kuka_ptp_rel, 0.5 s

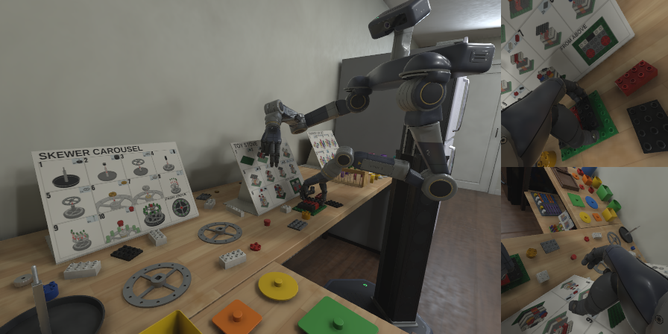R joints 19 69 -72 78 82 -69 -29, 503 40 197, -1 0 -100, 17 99 0, 71, tips 15 4 124, 23 89 125, 6 90 125, -10 40 66, -22 39 60. L joints -4 -15 -21 114 8 -64 -21, 327 19 26, 0 -1 -100, -73 68 0, 58, tips 16 -10 124, 24 -82 125, 6 -82 125, -10 -43 56, -22 -42 51. Torso joints 630. Base. Camera 634 961 373, -4 -98 -21, -100 3 2

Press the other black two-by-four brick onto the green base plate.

R: PTP_REL {A1 -0.08, A2 0.01, A3 0.04, A4 -0.26, A5 0.09, A6 -0.01, A7 -0.18}
L: PTP_REL {A1 0.04, A2 -0.10, A3 0.24, A4 -1.43, A5 0.31, A6 1.43, A7 -0.51}
L: GRIP(42.6)
